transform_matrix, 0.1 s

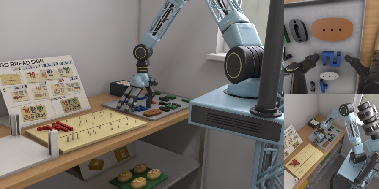R 620 -136 27, 0 0 -100, 22 97 0, 79, tips 0 -50 176, 30 122 159, 0 52 178, -30 121 160. Camera -266 1140 490, 55 -80 -25, -82 -58 3
matrix: -0.975 0.224 0.002 0.620 0.224 0.975 0.002 -0.136 -0.001 0.003 -1.000 0.027; gripper: 0.079; thumb: 0.000 -0.050 0.176; index: 0.030 0.122 0.159; middle: 0.000 0.052 0.178; ring: -0.030 0.121 0.160

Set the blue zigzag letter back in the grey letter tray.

matrix: -0.975 0.224 0.002 0.620 0.224 0.975 0.002 -0.136 -0.001 0.002 -1.000 0.031; gripper: 0.082; thumb: 0.000 -0.051 0.176; index: 0.030 0.124 0.157; middle: 0.000 0.054 0.178; ring: -0.030 0.124 0.157
